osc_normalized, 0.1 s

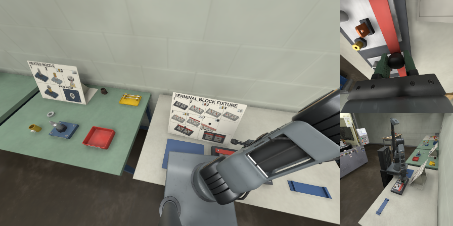R 217 -234 89, -1 -1 -100, 99 -15 0, 35. Base. Camera 10 174 759, 55 6 -83, 10 -99 0

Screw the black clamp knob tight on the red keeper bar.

[-0.003, 0.002, -0.002, -0.001, -0.014, -0.356, 0.99, 0.000, 0.000, 0.000]
